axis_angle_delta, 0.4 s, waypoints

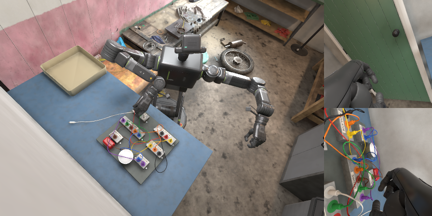R 426 -222 157, 2 -55 -84, 100 -6 6, 11, tips 18 29 106, 17 65 108, 6 43 74, -10 40 66, -21 39 60. L 535 440 192, 37 -21 -90, -93 0 -38, 11, tips 17 -29 106, 17 -65 108, 6 -44 74, -10 -40 66, -21 -39 59. Base. Camera 968 -122 1103, -53 4 -85, -13 98 13

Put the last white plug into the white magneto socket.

right position: 3.2 -12.6 -0.3; rotation: 0.65 -0.14 -0.75 25.2; gripper: 1.1; thumb: 0.0 0.0 0.0; index: 0.0 0.0 0.0; middle: 0.0 0.0 -0.1; ring: 0.0 0.0 0.0; little: 0.0 0.0 0.0
left position: 0.0 0.0 0.0; rotation: 0.36 0.78 0.51 0.1; gripper: 1.1; thumb: -0.1 0.0 0.0; index: 0.0 0.0 0.0; middle: 0.0 0.0 0.0; ring: 0.0 0.0 0.0; little: 0.0 0.0 0.0
base: 0.0 0.0 0.0
